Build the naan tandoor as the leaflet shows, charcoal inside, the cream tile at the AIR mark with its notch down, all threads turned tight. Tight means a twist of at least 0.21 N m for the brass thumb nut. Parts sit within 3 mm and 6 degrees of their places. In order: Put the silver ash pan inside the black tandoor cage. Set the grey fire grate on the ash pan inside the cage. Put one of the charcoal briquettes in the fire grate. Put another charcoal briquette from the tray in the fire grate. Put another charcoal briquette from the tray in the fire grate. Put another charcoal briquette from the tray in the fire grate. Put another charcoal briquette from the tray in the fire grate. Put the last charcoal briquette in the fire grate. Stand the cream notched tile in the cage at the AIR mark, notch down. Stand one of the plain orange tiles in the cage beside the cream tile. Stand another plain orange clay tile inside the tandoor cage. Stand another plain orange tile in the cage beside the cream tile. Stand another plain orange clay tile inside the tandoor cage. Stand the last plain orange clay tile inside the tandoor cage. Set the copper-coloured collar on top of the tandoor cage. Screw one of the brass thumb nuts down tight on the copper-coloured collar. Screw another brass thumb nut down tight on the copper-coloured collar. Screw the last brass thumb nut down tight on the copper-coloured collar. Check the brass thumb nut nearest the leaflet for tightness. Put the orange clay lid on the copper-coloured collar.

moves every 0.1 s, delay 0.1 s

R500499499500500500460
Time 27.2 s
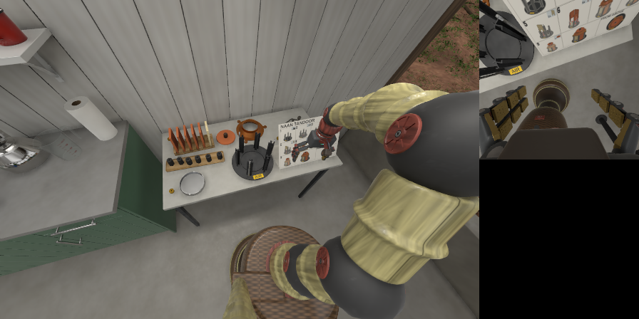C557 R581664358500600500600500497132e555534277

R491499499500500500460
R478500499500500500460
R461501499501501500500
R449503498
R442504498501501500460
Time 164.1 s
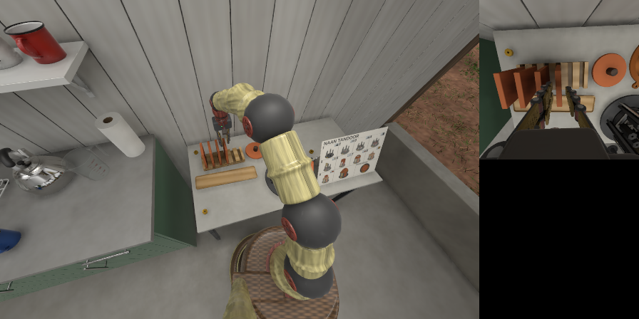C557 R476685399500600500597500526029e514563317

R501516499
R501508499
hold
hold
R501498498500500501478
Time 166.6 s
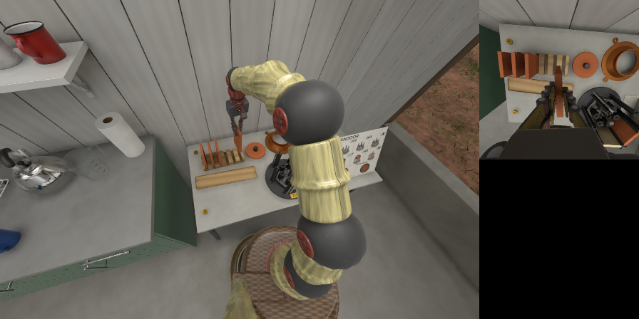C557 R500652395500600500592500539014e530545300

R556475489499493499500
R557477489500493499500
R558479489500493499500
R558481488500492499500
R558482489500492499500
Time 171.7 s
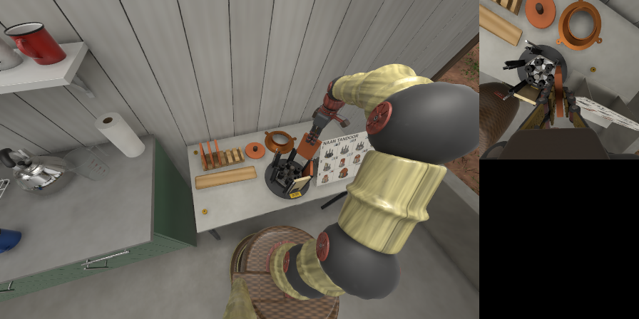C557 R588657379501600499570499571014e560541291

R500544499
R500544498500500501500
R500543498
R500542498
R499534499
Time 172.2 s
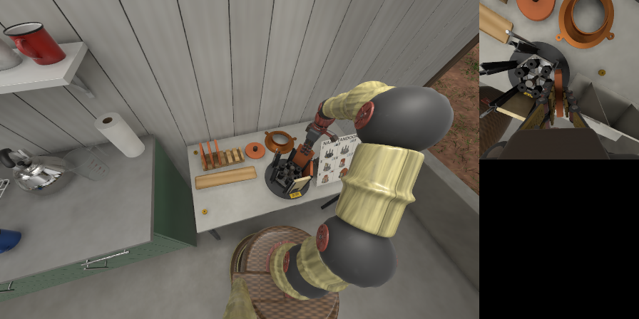C557 R588681379500600499570500571014e563549300

R499525499
R499511499
hold
hold
R500497499
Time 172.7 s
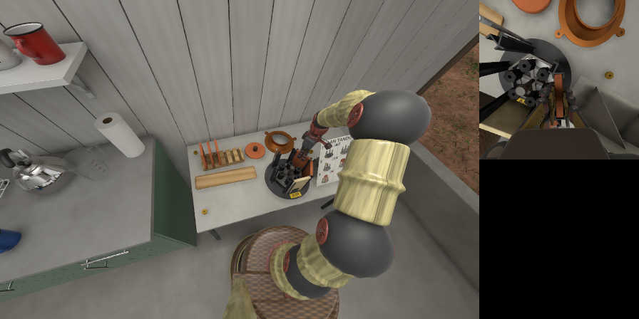C557 R588690379501600500570500571014e564552304

hold
hold
hold
R499498499500500500515
hold
hold
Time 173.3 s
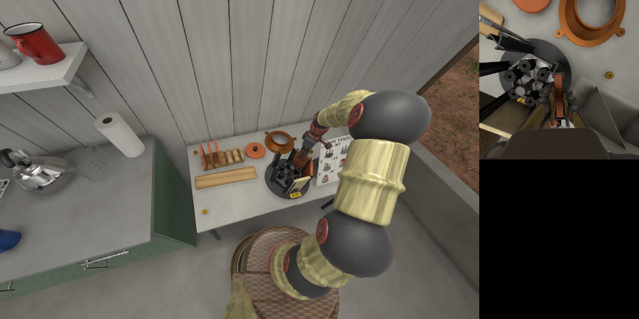C557 R588690379500600499570500571014e564552304

hold
hold
R500499499
hold
hold
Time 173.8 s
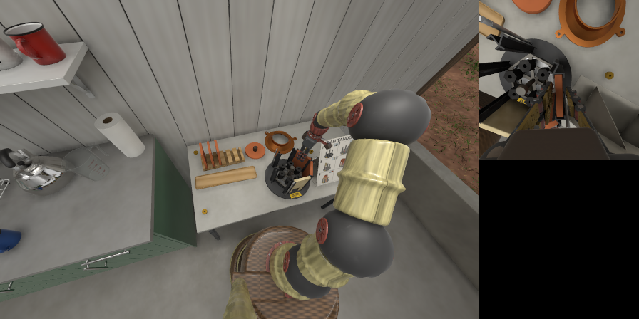C557 R588690379500600499570500571029e564552304

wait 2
R500487499501500500500
R499474498
R497458499501501500500
R492451499500502500500
R478453503500503500500
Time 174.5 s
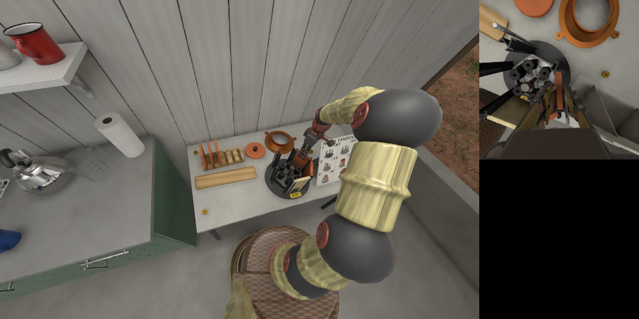C557 R587679379500600500571500570029e561546297

R461463505499504500500
R448476507499505500500
R444484508500506500500
R442491507500507501500
R442493507500507501500
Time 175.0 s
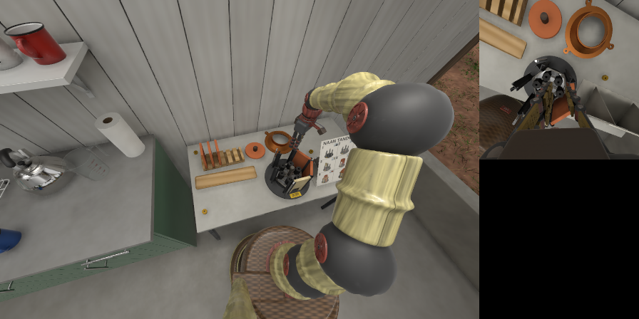C557 R566665382501600500577499564029e552542293

R442496507500507501500
R442497507500507501500
R443498507500507501500
R443498507500507501500
R443499508501507501500
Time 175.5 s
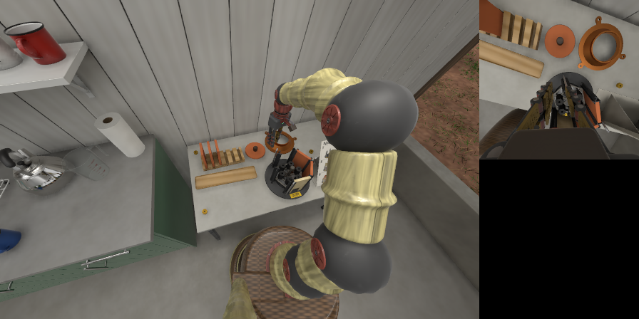C557 R537664386501600499584499554029e542543296

R443499507501508502500
R443498507500508502500
R443498507500507501500
R442498507500507501500
R443499507501507501500
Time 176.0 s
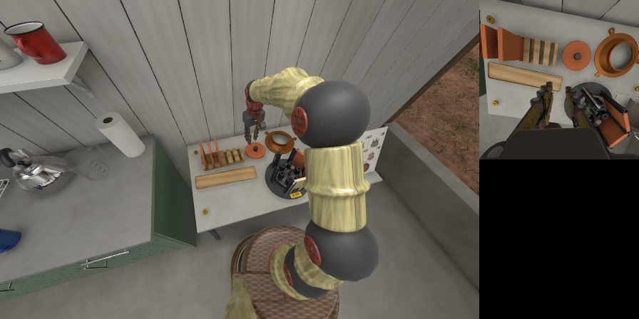C557 R508663390501600499590499543029e530546301

R444500507501507501500
R444501507500507501500
R443505507500506501500
R445509507500506501500
R450518506501505501500
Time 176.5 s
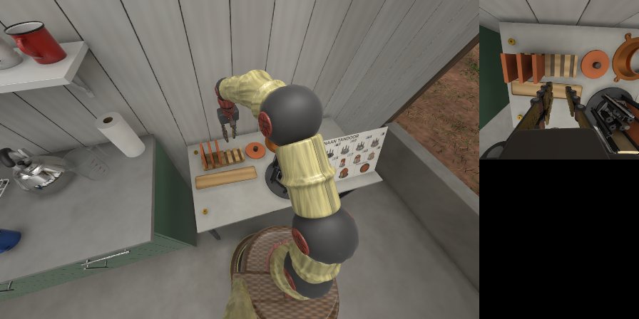C557 R479665394501600499595499532029e517554308

R459524505501505502500
R475528502
R490524501500502501500
R500514499
R502504499
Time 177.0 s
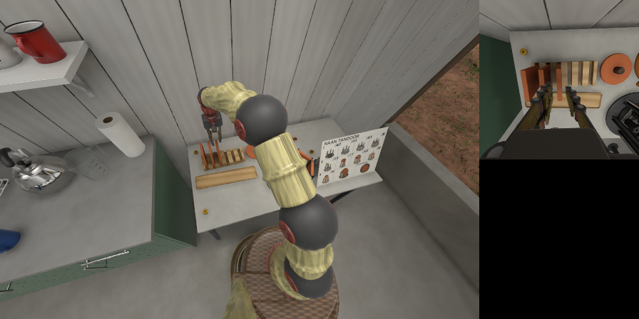C557 R465677396501600499597500526029e510561314

R501498499501500501500
R501498499
hold
R501503499
R502510499501500500500
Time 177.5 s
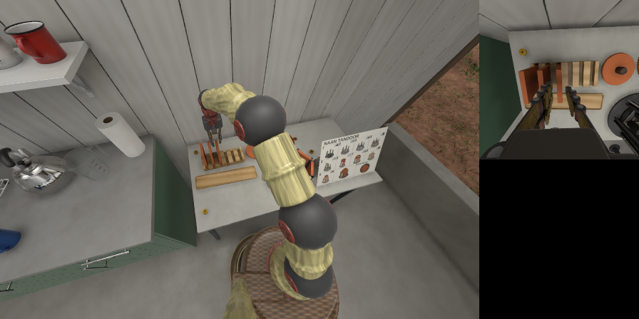C557 R465678396500600500597500526029e510561314

R502519499
R502523499
R501523498
R501519499
R501513498
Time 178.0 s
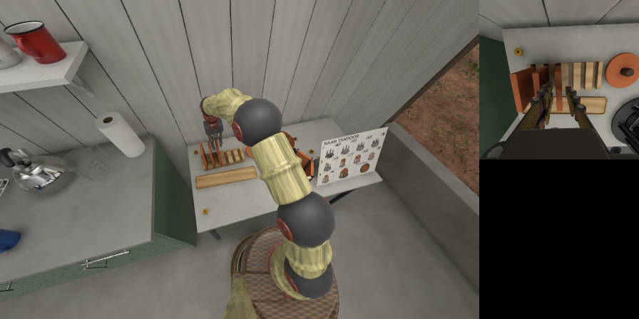C557 R465688396500600500597500526029e508566316

R501505499
hold
hold
R501498499500500501478
hold
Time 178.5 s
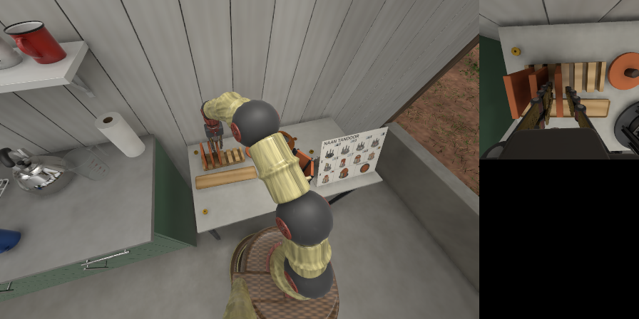C557 R465691396500600501597500526029e508567317

hold
hold
hold
hold
hold
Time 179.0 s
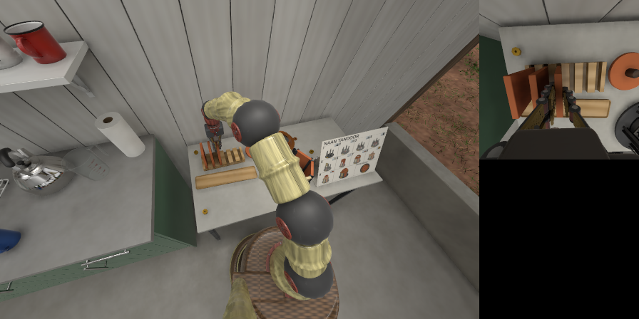C557 R465691396499600500597501526014e508567317

hold
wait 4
R502497498
hold
hold
hold
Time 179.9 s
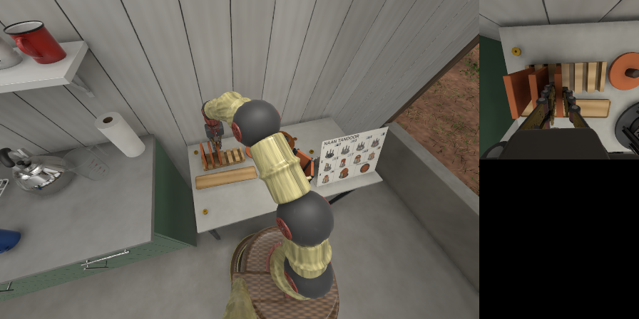C557 R465691396499600501597501526014e509566316

R501485499
R502471499
R504454499501499500500
R509446495501498500500
R520446489501496500500
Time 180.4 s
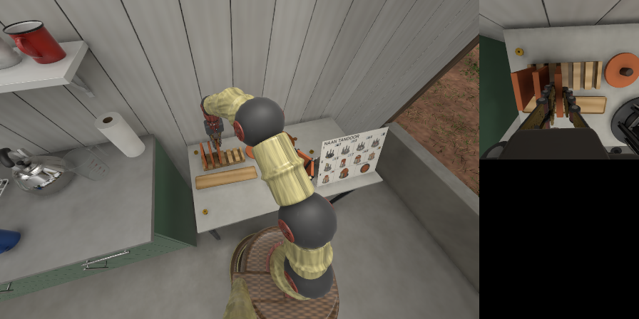C557 R466680395499600501596500527014e512559311

R532452482500495500500
R542463477499493500500
R545467476499493500500
R547472475499493499500
R548473474500493499500
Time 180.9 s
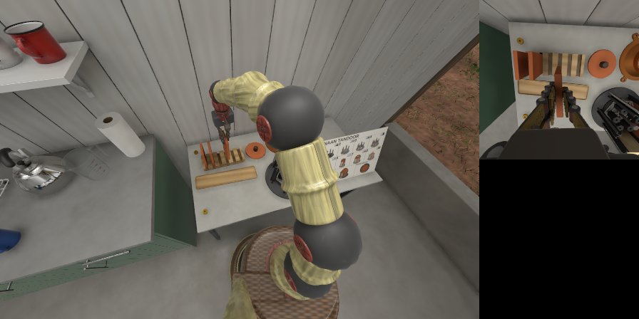C557 R483660386499600501593501537014e524545297

R549475473500492499500
R550476473500492500500
R550477473499492500500
R550477473499492500500
R550476473499491499500
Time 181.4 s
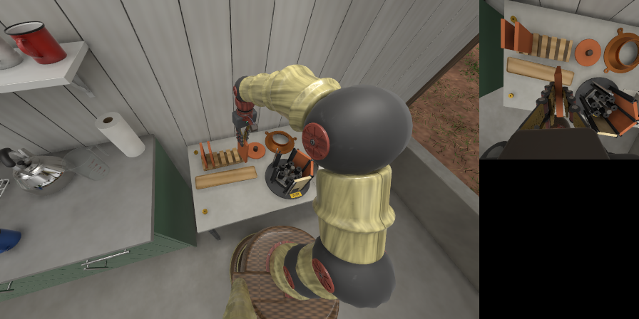C557 R507649374498600501587501549014e537535280

R549477473500491499500
R549477473500492499500
R550477473500492499500
R551477473499492499500
R551480472499493499500
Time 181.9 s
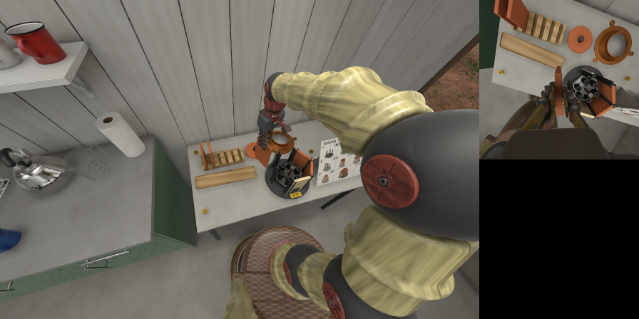C557 R531639361498600501579501561014e544530262

R552484472500493499500
R551491473500494499500
R542508478500495499500
R530526484499496499500
R516533492499497499500
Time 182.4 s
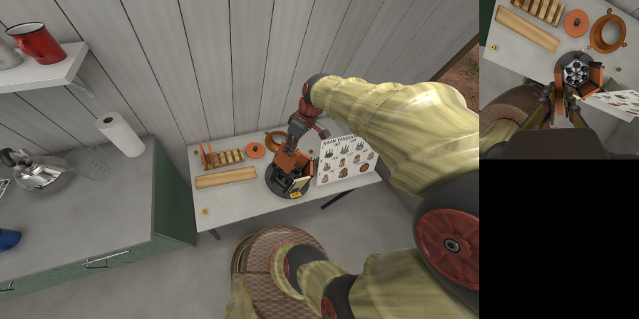C557 R553637349498600501572501569014e546530252

R507527497
R502514499
hold
hold
hold
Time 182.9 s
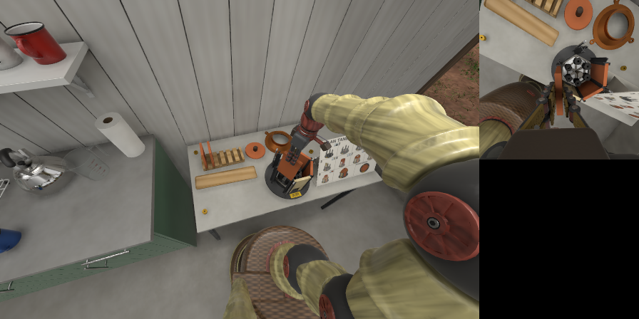C557 R556647347499600500571501570014e546531254

R500498499
R500493499
R501483499
R502469499
R502458499
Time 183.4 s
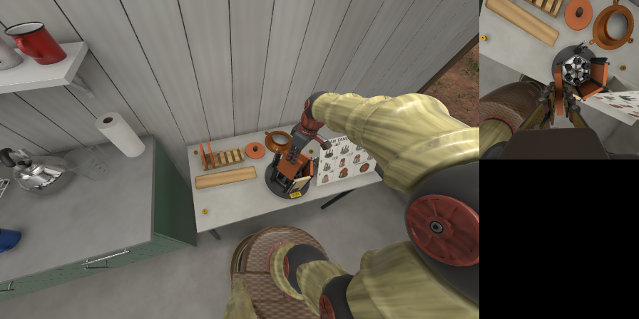C557 R556644347499600500571501570014e546530252

R502470498501499501500
R502501497
R503526497
R502528498500500500500
R501517499
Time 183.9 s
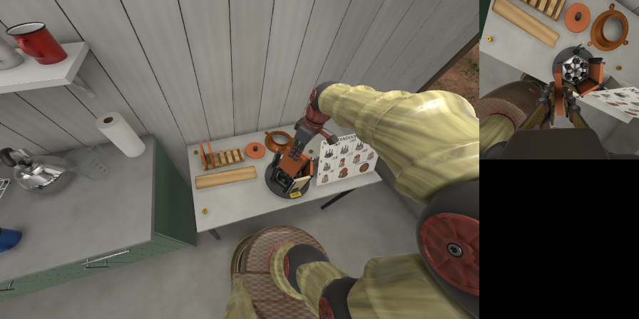C557 R557642347498600501571501571014e546530252

R500506498501500500500
hold
hold
hold
hold
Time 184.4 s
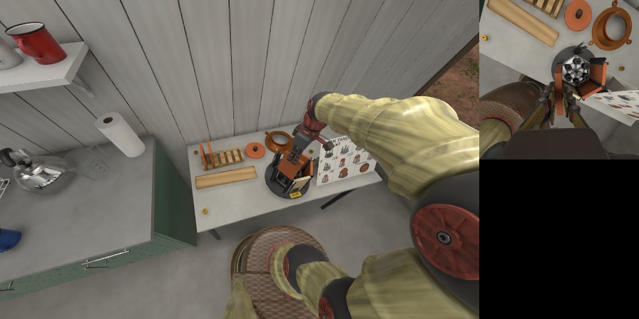C557 R556645347498600501571500571014e546530252

hold
hold
R501498499
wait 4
R500499499
R500501499
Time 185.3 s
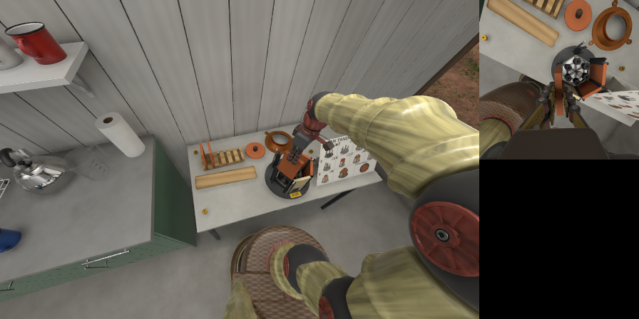C557 R557645347498600501571500571014e546530253

R500503499
R500503499
R500503499
R501503499
R501503499
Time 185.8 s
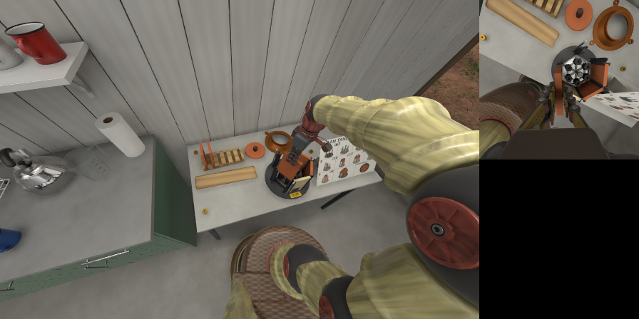C557 R556648347498600501571500571014e546531254

R501502499
hold
hold
hold
R500510499
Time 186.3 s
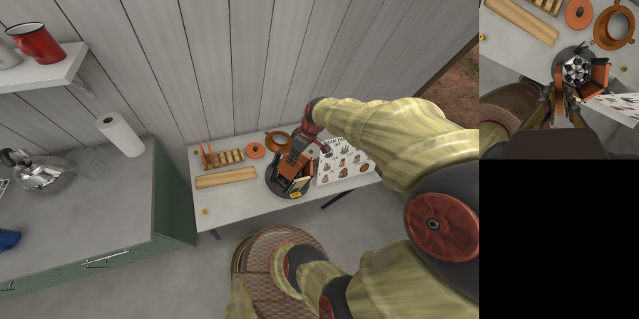C557 R556650347498600501571500571014e546531254

R500523499
R500536499
R501540499
R500544498
R500545498
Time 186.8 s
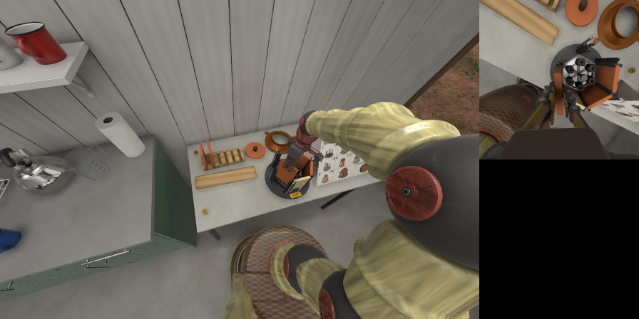C557 R556667347498600501571500571014e548534264

R500544499
R500542499
R500534499
R500525499500500500500
R500512498
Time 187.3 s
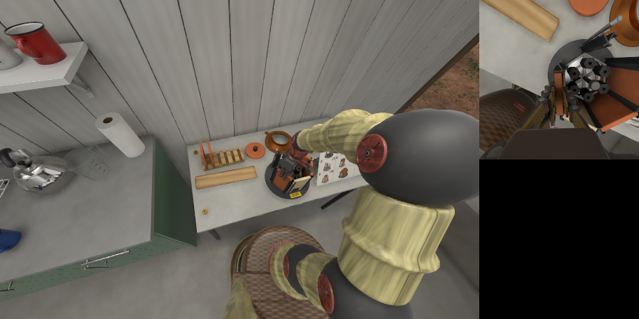C557 R556688347498600501571500571014e549539277

hold
R501499498
hold
hold
R501498499
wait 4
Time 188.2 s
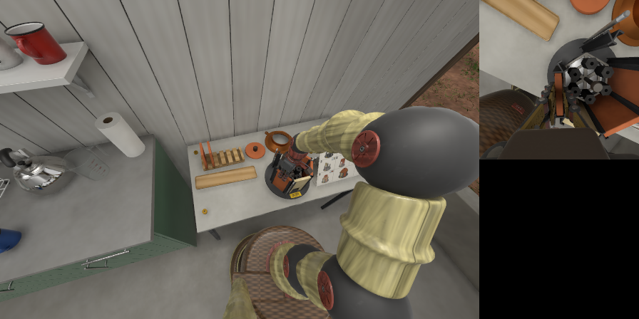C557 R556688347498600501571500571014e549540278

hold
hold
hold
R501499499500500500515
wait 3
R500498499
hold
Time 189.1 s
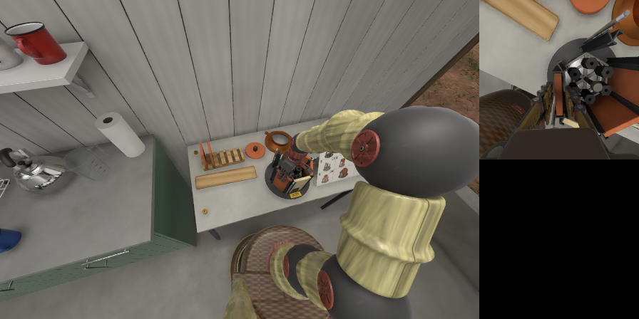C557 R556688347498600501571501571029e549540279

hold
hold
R501488498
R500475498
R497460501500501500500
R491454503500502500500
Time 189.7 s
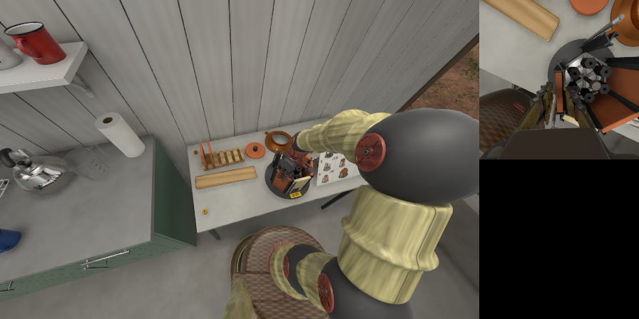C557 R556682347498600501571500571029e548537272

R477458511500504500500
R463468517499505500500
R452480522499506500500
R449487524499507500500
R448493523500507501500
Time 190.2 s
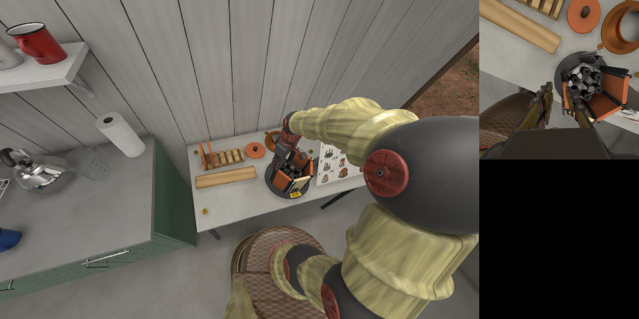C557 R540666354499600501576500565029e544535271

R448495523500507501500
R448497522500508501500
R447497523500508501500
R447498523500508501500
R447498523500508501500
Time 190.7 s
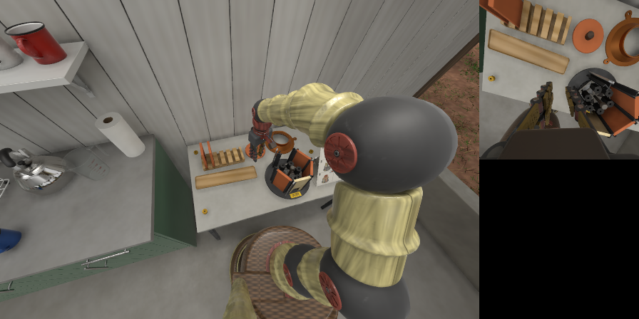C557 R514664366500600500584500554029e536538283

R448499523501508501500
R448498523501508502500
R448498523501508502500
R448498523500508501500
R448500523500508501500
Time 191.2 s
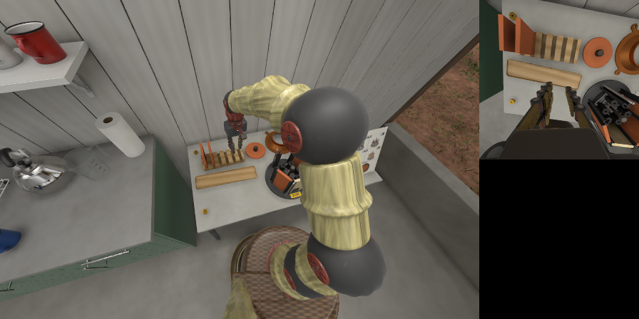C557 R488664378500600500591500542029e524544295

R448502523500508501500
R448504523501507501500
R450509522501506501500
R455517520501506501500
R463524516500506501500
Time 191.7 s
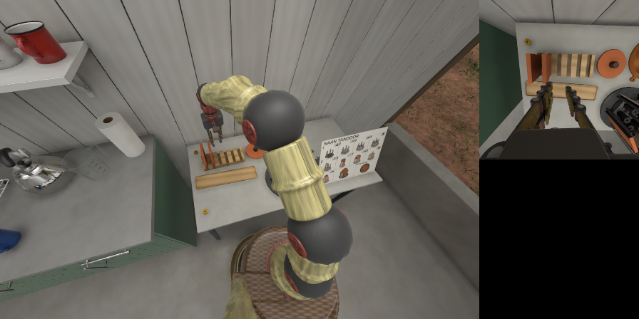C557 R462667390500600500595500531029e510556308

R477527510
R490524504501502501500
R499514500
R501504498
hold
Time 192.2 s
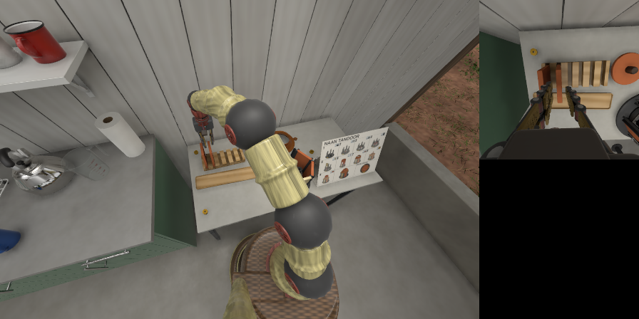C557 R454678393500600500597500526029e505563312

hold
hold
R501507500
R502515499
R502523499
